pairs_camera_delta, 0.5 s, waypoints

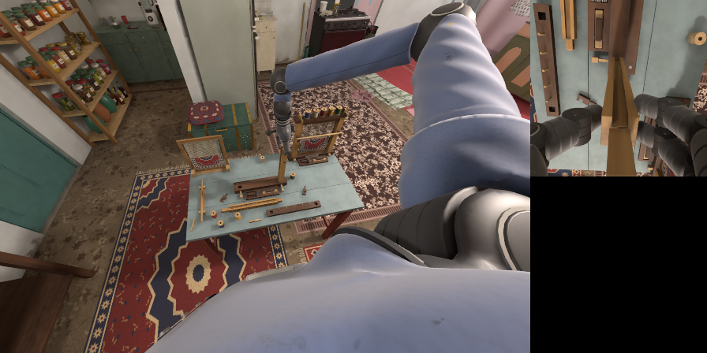R 100 -145 937, 11 54 83, -21 -81 56, 27, tips 0 -25 176, 15 24 178, -15 24 177. Base. Head -23 53. Camera 998, 0 -59 -81

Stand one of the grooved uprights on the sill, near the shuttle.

position x=+0 y=+4 z=+6 grip=-15 thumb thumb_x=+0 thumb_y=+13 thumb_z=-5 index index_x=+0 index_y=-12 index_z=-4 middle middle_x=+0 middle_y=-9 middle_z=-3 | base forward=+0 left=+0 turn_left=+0.0 | head pan=+0.1 tilt=+0.0
